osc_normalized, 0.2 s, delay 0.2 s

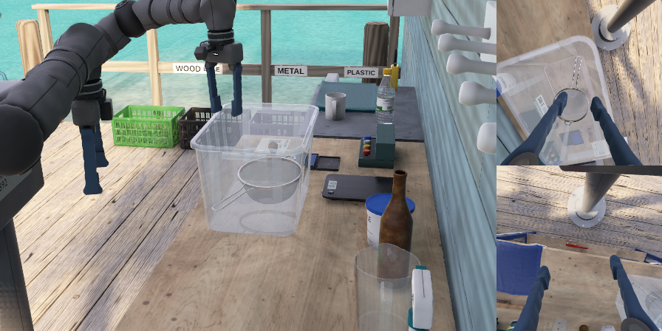R 327 -94 269, 0 0 -100, -20 98 0, 124. L 548 269 300, 4 0 -100, -83 56 -3, 50. Camera 730 -1185 729, -8 92 -37, 100 8 -2

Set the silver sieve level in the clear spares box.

[0.000, 0.000, 0.000, 0.000, 0.000, 0.000, -1.00, 0.000, 0.000, 0.000, 0.000, 0.000, 0.000, 0.19]
